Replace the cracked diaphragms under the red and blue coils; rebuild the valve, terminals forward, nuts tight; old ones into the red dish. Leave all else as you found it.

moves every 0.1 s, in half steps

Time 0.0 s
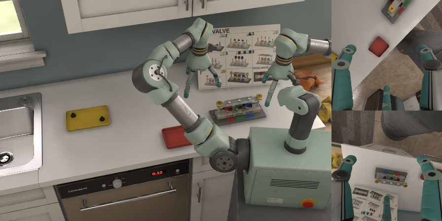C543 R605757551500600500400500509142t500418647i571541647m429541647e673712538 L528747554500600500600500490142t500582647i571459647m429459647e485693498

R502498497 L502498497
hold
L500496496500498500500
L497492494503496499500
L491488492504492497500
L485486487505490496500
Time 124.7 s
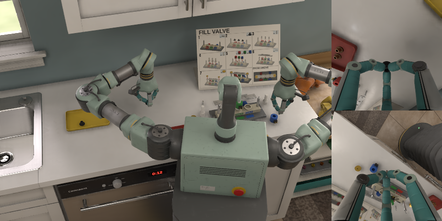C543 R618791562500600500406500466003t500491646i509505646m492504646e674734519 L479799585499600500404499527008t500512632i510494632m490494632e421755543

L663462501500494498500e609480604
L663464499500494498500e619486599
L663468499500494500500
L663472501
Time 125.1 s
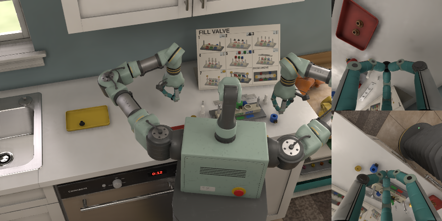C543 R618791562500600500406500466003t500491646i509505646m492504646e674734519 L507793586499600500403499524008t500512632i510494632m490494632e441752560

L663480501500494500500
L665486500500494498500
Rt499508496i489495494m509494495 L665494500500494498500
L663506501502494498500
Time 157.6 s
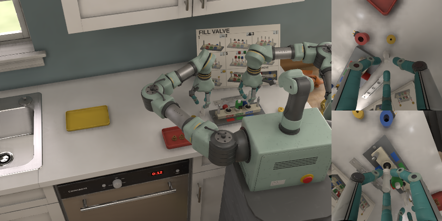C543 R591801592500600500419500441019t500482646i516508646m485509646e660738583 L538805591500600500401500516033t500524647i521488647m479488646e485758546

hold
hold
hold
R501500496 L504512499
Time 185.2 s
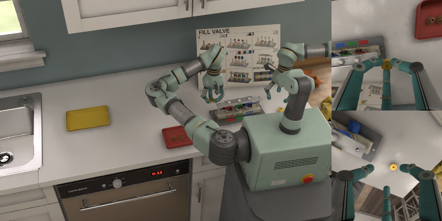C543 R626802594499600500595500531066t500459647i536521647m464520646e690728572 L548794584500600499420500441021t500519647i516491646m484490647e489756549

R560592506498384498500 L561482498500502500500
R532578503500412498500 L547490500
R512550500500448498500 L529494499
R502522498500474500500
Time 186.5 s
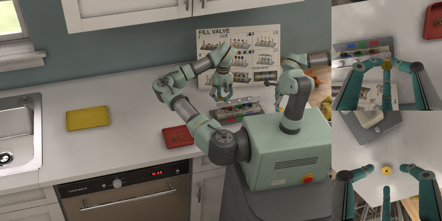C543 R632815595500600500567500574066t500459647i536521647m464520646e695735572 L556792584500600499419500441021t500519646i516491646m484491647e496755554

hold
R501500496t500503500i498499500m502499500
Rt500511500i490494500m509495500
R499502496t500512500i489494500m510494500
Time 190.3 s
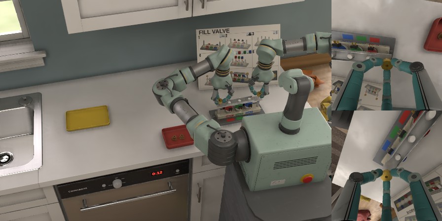C543 R602796595501600500470500595021t500481646i516509646m483509646e669721577 L555796584500600499436500423021t500519646i516491646m484491647e497759554

Rm515492492
R500498498
L500498498
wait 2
R503498496
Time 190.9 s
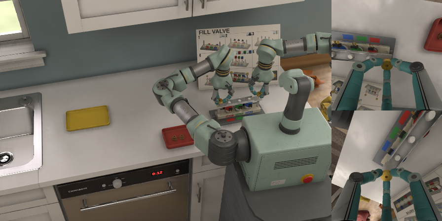C543 R602796595500600500470500595021t500481646i516509646m484509646e669721577 L556796584500600499436500423021t500519646i516491646m484491647e497759554

hold
hold
hold
R500500498 L501500496
R498504498 L503504496
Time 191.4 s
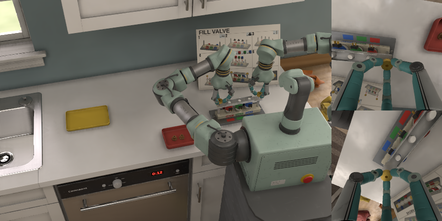C543 R602796594500600500470500595021t500481646i516509646m484509646e669721577 L556796584500600499436500423021t500519646i516491646m484491647e497759554

R498506498 L503506496
R500508498 L500508498
R500508498 L500510498
R500510498 L500510498
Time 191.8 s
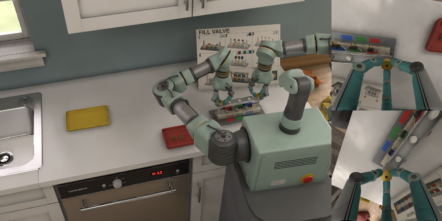C543 R602798595500600500470500595021t500481646i516509646m483509646e669722578 L556798584500600499436500423021t500519646i516491646m484491647e497760554

R500506498
L500502498
Rt500512495i484493492m517491491
Rt500513493i482492490m519489489
Rt500515493i480490489m521488488
R500500498500506500500t500514493 L500498498500508500500
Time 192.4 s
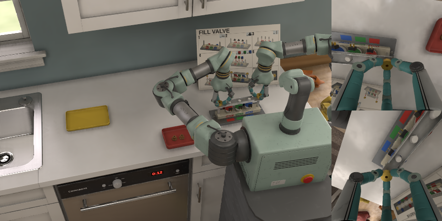C543 R602799595500600500470500595020t500482646i515509646m483509646e669723578 L556799584500600499436500423021t500519647i516491646m484491646e497761554

R500500498500546500500 L500500498500548498500t500485493i485509492m514511492
R500500498500590500500m520488488 L500500498500594498500t500487494i487508493m512510493
R500500498500622500500 L500500498500628498500t500486493i487509492m514510492
R500500498500634500500 L500498498502642500500t500485493i485511491m516511491e492470497
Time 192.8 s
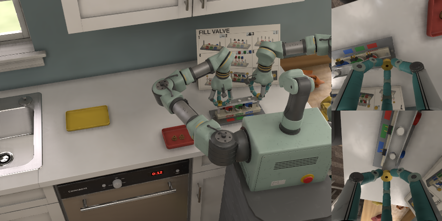C543 R602799595500600500511500599020t500482645i515509646m484509646e669724578 L556799584500600499409500459021t500519646i515491646m483492646e495758554

R500500498500636500500 L500498498500644500500t500483492i484512490m518511490
R501500496500638500500e498506502 L500498500500644498500t500483491i483513489m519512489
R501500496500638500500 L500498500500644498500
R501500496500638500500 L500498500500644498500
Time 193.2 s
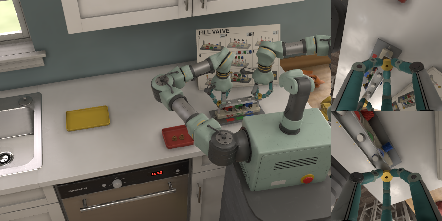C543 R602799595500600500581500559020t500482645i516509646m484510646e669725578 L556799584500600499410501544020t500519646i516491646m484491646e494752553

R501500496500638500500 L500498500502644498500
R501500496500638500500 L500498500502644500500
R499500496500638500500 L500498500502646498500
R499500496500638500500 L500498500500646500500
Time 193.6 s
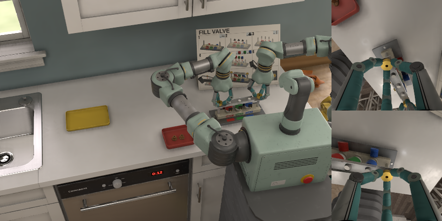C543 R603799595500600500598500481020t500482645i516509646m484510646e670726579 L556799583500600499476501597020t500518646i516490646m484491646e494745552

R499500496500638500500i479491489 L500498500500646498500
R499500496500636500500 L500498500500644498500
R499500496500636500500 L500498500502644498500
R499500496500638500500 L500498500502644498500
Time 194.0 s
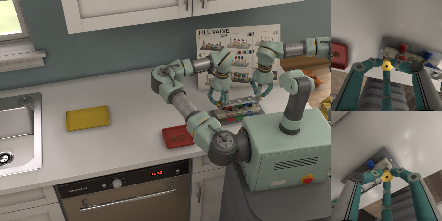C543 R603799595500600500561500421020t500482645i516509646m484510646e670729579 L556799583500600499550501586020t500518646i515490646m484491647e494740551

R499500496500638500500 L502498500502646498500
R498500498500638500500 L502498500500646498500
R498500498500638500500i478492488m519487488 L502498500500646500500t500484492i484515489
R498500498502638500500 L502498500502644500500
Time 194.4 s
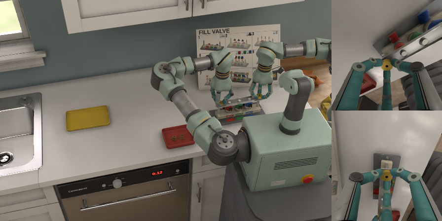C543 R603799595500600500473500404020t500482645i516508646m484509646e671732580 L556799584500600499600500505020t500518646i515490646m484491647e495735550

R498500498502638500500 L502498500502644498500
R498500498502636500500 L502498500500644498500
R498500498500636500500 L502498498500646498500
R498500500500638500500 L502498498500646498500
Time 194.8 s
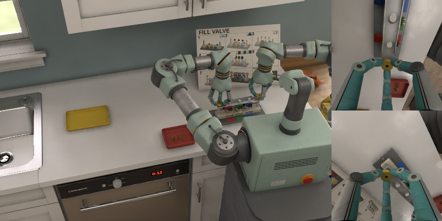C543 R603799594501600500411501454020t500481646i516509646m484509646e671735581 L556799584500600499568500427020t500519646i515491646m484492647e495731549

R498500500500638500500 L502498498500646498500
R498500500502630500500 L502498498500636500500
R500500498502592500500 L500498498500596500500
L500498498500550500500
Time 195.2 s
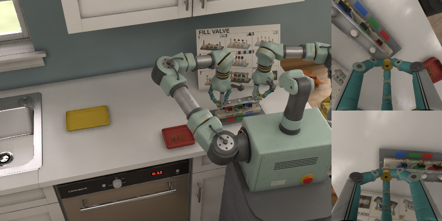C543 R602799594501600500404501527020t500481646i515508646m483508646e671739582 L556799584500600500495500400020t500519646i515491646m484492647e496728549

Ri480493489m520489488 Lt500486494i487513492m517510491
R500500500500504500500 Lt500488495i490511494m514509493
hold
hold
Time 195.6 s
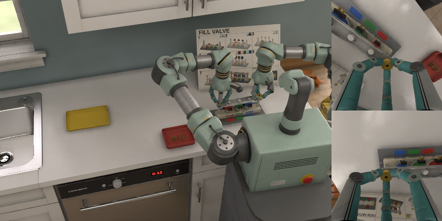C543 R602799594501600500406501534020t500481646i515509646m483508646e671739582 L556799584500600500488500401021t500520646i516492646m484492647e496728549

R500500498500498500500t500511495i485494493m516492492 L500500498500496500500t500490496i492508495m510507495
R500500498500496500500t500504499i495498498m506497498 L500500498500494500500t500497499i497503499m504502499
R500500500500492500500t500499500i501500500m499500500 L500500498500492500500t500501500i501500500m499500500
R500500500500492500500t500498500i502501500m498501500 L500500498500492500500t500502500i502499500m498499500
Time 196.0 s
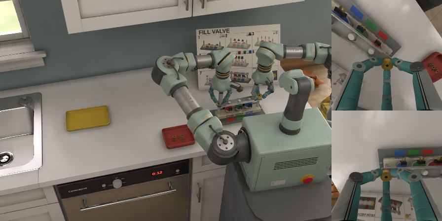C543 R602799594501600500405501532023t500480646i516509646m482509647e671739582 L556799584500600500491500400023t500521647i517491647m483491647e496728549

R500500500500492500500t500497500i503502500m498502500 L501500496500490500500t500503500i503498500m497499500
R500498498500484500500t500497500m498502500 L500498498500484500500t500504500i504498500m497498500
R500492498500444500500 L500492498500444500500i504497500m496497500
R501486496500400500500i501501500 L500488498500402500500e495516503
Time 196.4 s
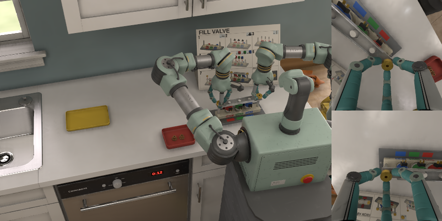C543 R602799595501600500402501519029t500476646i519511646m480510646e671739582 L556799584500600499504499400031t500525647i521489646m480489647e496728549

R501486496500370502500i503501500m498501500 L501486496500370500500
R501490496500358502500t500499500i503501500m498502500 L501490496502358500500
R502494498500356500500 L500494498500354502500
R502496498500354500500i501501500 L500496498500354502500
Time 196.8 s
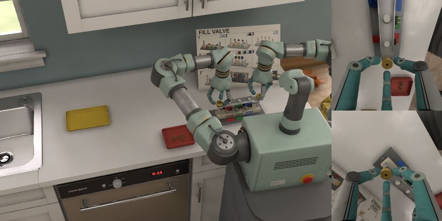C543 R602798594500600500419500441033t500475646i521512646m478512646e671734581 L556797584500600500576500435035t500525647i522488646m478487647e495731549

R500496498500354500500 L502498498500354500500
R500498498500354500500 L500498498500354500500
R500498498500354500500 L501498496500354500500
R500498498500354500500 L501498496500354502500
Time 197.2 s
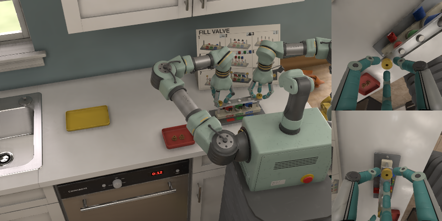C543 R602798595500600500494500400034t500475646i522513646m478512647e671730580 L556797584501600499598499517035t500525647i522488646m478487647e494735550

R500498498500354500500 L501496496500354502500
R500496498500354500500 L502498498500356502500
R500496498500354500500 L500498498500354502500e501534508
R501498496500356500500 L500498498500354502500
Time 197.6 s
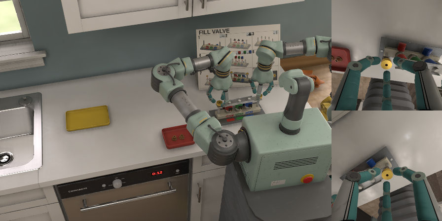C543 R602798595501600500574500432034t500475646i522513646m478512647e670727579 L556797584500600499549500587035t500526647i522488646m478487647e494739551

R501498496500356500500 L500498498500354500500
R500498498500354500500 L500498498500354500500
R500498498500354500500 L501498496500354502500
R500498498500354500500 L503498496500354502500
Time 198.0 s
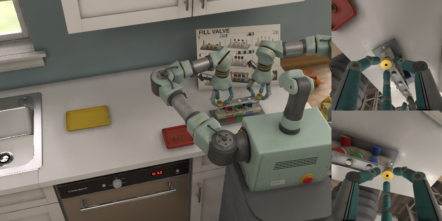C543 R602798595500600500599500514034t500475646i522513646m478512647e669725578 L556797584501600499463501593035t500526647i522488646m478487647e494745552

R502496498500354500500 L502498498500356502500
R502496498500354500500 L502498498500356500500
R503496496498354500500 L500498498500354500500
R501498496498354500500 L500498498500354502500e511542510
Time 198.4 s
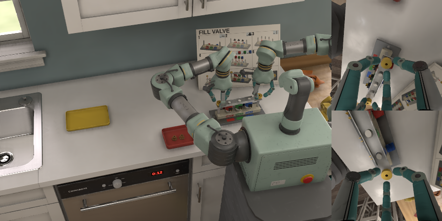C543 R602798595500600500552500585034t500475646i522513646m478512647e669723578 L556797584501600500405501531035t500526647i522488646m478487647e494750552

R500500498500354500500 L500500498500354502500
R500502498500354500500 L502502498500354502500
R500508498500354500500 L503506496500354500500
R500508498500362500500 L501508496500364500500
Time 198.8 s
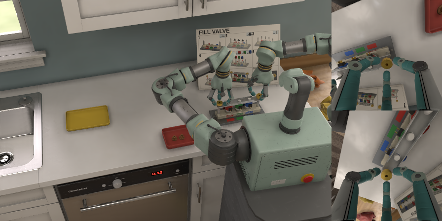C543 R602798595500600500467500594034t500475646i522513646m478512647e669722578 L556798584500600500416500446035t500526647i522488646m478487647e496758554

R500506498500404500500 L500506498500404500500
R501502496500450500500 L500502498
hold
hold
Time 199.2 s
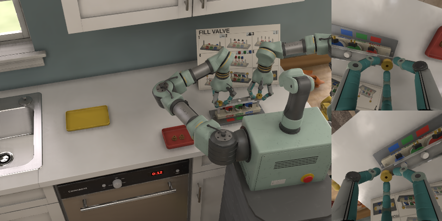C543 R602799595500600500430500572034t500475646i522513646m478512647e668722578 L556799584501600499446500416035t500526647i522488646m478487647e496762554

hold
L500498498500500500500
hold
R500498498500502500500t500504500i496498500m504498500 Lt500494500i496502500m505503500
R502498498500506500500 L501498496500504500500
R502498498500508500500t500504500i496498500m504498500 L501498494500508500500t500494500i496502500m505503500
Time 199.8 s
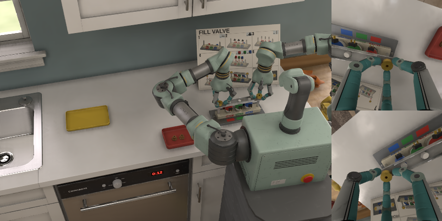C543 R602799595500600500431500573029t500478646i519511646m480511647e668722578 L556799584501600499446500416028t500522647i520489647m481489647e496762554

R502496498500508500500t500504500i496498500m504498500 L501496496502510500500t500500499i496502500m506503499
R502496498500532500500t500504500i496498500m504498500 L500496498502534500500i496502500m506503499
R500498498500578500500t500499500i496497500m501500500 L500498498500578500500i496502500m501501499
R500498498500618500500t500503499i496497498m505497498 L501498496500618500500t500495499i495503498m506503497
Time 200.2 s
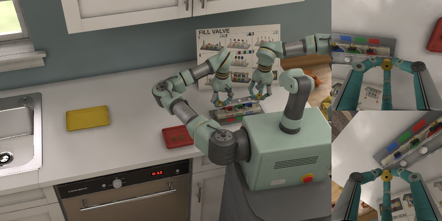C543 R603799595500600500447500585024t500479647i517509647m482511647e669723578 L556799584500600500429500429024t500522646i517490647m483492647e496760554

R500498498500640500500t500510496i488494494m511493494 L501498496500638500500t500488496i488507493m514506492
R502498498500646500500t500516493i482493490m517488490 L501498496500644500500t500483493i482512488m521510488
R502498498502646500500t500516492i479492488m519487488 L501496496500646500500i481513488m522511487
R502496498502646500500 L501496496500646498500e495470495
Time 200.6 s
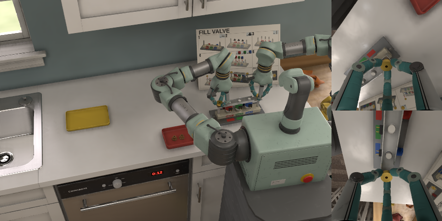C543 R602800595500600500529500596020t500482646i516507646m484510646e669724578 L556799584500600500400500507020t500518646i515489646m483493646e494753553

R502496498502646500500i480493489e498508502 L501496496500646498500m522509487
R502496498500648500500m518487489 L501496496500646498500m522509488
R502496498500648500500i480494489m518486489 L501496496500646500500
R501496496500646500500 L500496498500646500500
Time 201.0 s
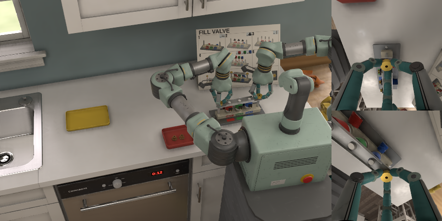C543 R602800595500600500593500537020t500482646i516507646m484510646e670726579 L556799584500600499442501582020t500518646i515489646m483493646e494747552

R501496496500646500500 L500496498500646500500
R501496496500646500500 L500496498500646498500m523508488
R501496496500648500500 L498496498502646498500
R501496496502646500500 L498496498502646498500
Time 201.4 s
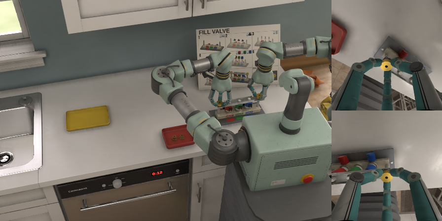C543 R603800595500600500587500452020t500482646i516507646m484510646e670728579 L556799584500600499527501596020t500518646i515489646m484493646e494741551

R499496496502646500500i479494489m518486488 L498496498502646498500
R499496496500646500500 L498496498500646500500
R499496496500648500500 L498496498500646500500
R498496498500648500500 L500496500500646500500
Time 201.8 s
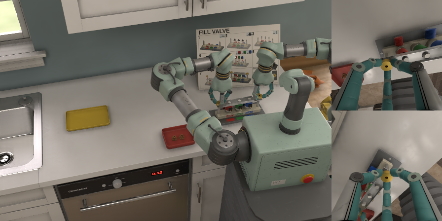C543 R603800595500600500518500402020t500482646i515508646m484510646e671731580 L556799583500600499592500540020t500518646i515489646m484493646e494736550

R498496498500646500500 L500496500500646498500
R498496498500646500500 L500496500500648498500
R498496498500646500500i479495489m518485488 L500496500500648498500m523507488
R498496500500646500500 L500496500500648498500
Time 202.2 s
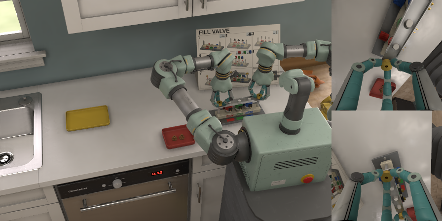C543 R603800595500600500435500424020t500482646i515508646m483510646e672735581 L556799583500600499589499454020t500518646i515489646m484493646e495732549

R498496500500646500500 L500496500502646498500
R498496500502646500500 L500496500502646498500
R498496500502648500500 L502496498502646500500
R500496500502622500500 L502496498500620500500
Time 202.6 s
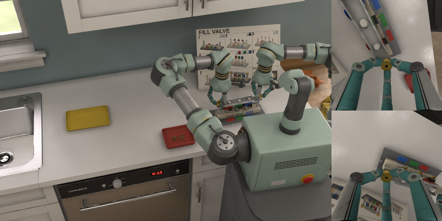C543 R603800594500600500400500503020t500482646i515508646m483509646e672739582 L556799583501600500521500402020t500518646i516490646m484492646e495729549

R500496502500574500500 L502496498500574500500t500485493i482512489
hold
Lt500488494i485511491m520506490
Lt500486493i482512489m522507488
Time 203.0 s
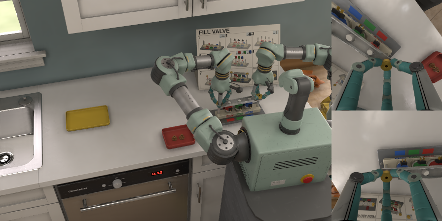C543 R602800594500600499406501535020t500482646i515508646m483509646e672741582 L556799583500600500488500401020t500518646i516490646m484492646e496728549

Li481512488
R502496500502498500500t500507497i489497495m510493495 L502496498500498500500t500492497i490506495m512504495
R502496500502494500500t500501500i499500500m501500500 L502496498500496500500t500501500i499500500m500501500
R502496500502492500500t500499500i501501500m499501500 L502496498500492500500t500502500i501499500m499499500
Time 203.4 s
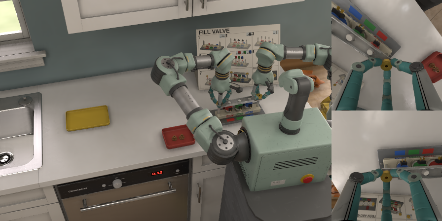C543 R602800594500600500406500534022t500481646i516508646m482510647e672741582 L556799584500600500489500401022t500519646i517489647m484492647e496728549

R502498500500490500500t500498500i502502500m498501500 L502498498500492500500t500502500i502499500m498499500
R500498500500490500500t500497499i503502499m497501499 L502498498500492500500t500503499i503498499m497498499
R500498500500490500500t500497500m497501500 L500498498500492500500t500504500i504498500m495496500
R500494498500466500500t500497500 L500494498500466500500t500505500e499512504
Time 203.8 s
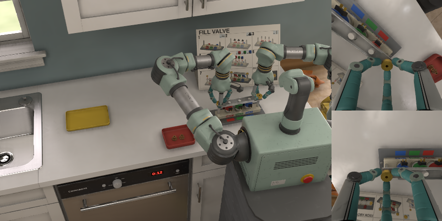C543 R603800595500600500404500529029t500477646i519510646m480511646e672741582 L556799584501600500494500400030t500523646i520488646m480490647e496728549

R500490498500422500500i502502500m498501500 L501490496500422502500t500502500m498498500
R500486498500382500500i502502501m499501500 L501488496500382502500t500501500i501500500
R500488498500362500500t500499500i502502501 L501488496500362502500
R501492496500356500500 L500492498500356500500
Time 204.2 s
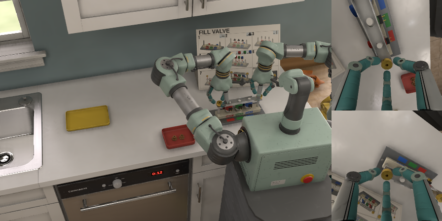C543 R603798595500600500402500481033t500476646i521512646m478512646e671737581 L556798584500600499541499409034t500525646i522487647m478488647e496730549

R501496496500356500500 L500494498500354500500m500499500
R500496498500354500500i501500500 L500498498500354500500
R500496498500354500500 L500498498500354502500
R500496498500354500500 L500498498500354502500
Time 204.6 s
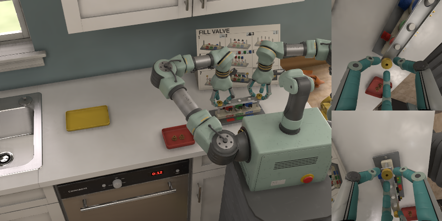C543 R603798595500600500462500408034t500475646i522513646m478512646e671733580 L556798584500600499599499484034t500525646i522488646m478487647e495733550

R501498496500354500500 L500498498502354502500
R500498498500354500500 L501498496500354500500
R500498498500354500500 L501498496500354500500
R500498498500354500500 L501498496500354500500
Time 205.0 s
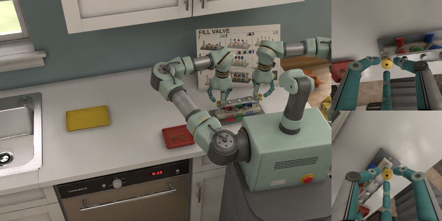C543 R602798595500600500547500412034t500475646i522513646m478512646e671729580 L556797584501600500575500567034t500525646i522488646m478487647e494737550

R500496498500354500500 L500498498500354502500
R500496498500354500500 L502496498500354502500e503532509
R503498496500356500500 L502498498500354502500
R503498496500356500500 L500498498500356502500
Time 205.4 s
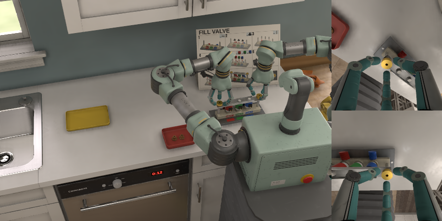C543 R602798595500600500598500481034t500475646i522513646m478512646e670727579 L556797584500600500496500600034t500525646i522488646m478487647e494742551

R502498498500354500500 L500498498500356502500
R500498498500354500500 L501498496500354500500
R500496498500354500500 L501498496500354500500
R500496498500354500500 L501498496500354500500
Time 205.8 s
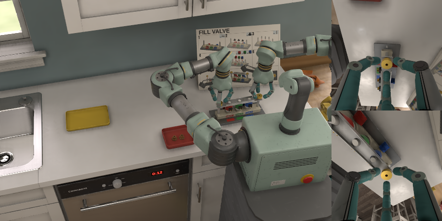C543 R603798595500600500577500564034t500475646i522513646m478512646e670725578 L556798584501600500420501560034t500525646i522488646m478487647e494747552

R501496496500354500500 L500498498500354502500e509542510
R501500496500354500500 L502498498500354502500
R500502498500354500500 L502502498500354502500
R500504498500354500500 L502504498500356500500
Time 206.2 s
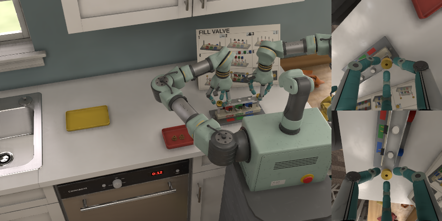C543 R603798595500600500499500600034t500475646i522513646m478512646e669723578 L556798584500600500403500476034t500525646i522488646m478487647e495754553

R500506498500354500500 L500508498500356500500
R500506498500382500500 L501506496500382500500
R500504498500428500500 L501504496500428500500
L501500496500470500500
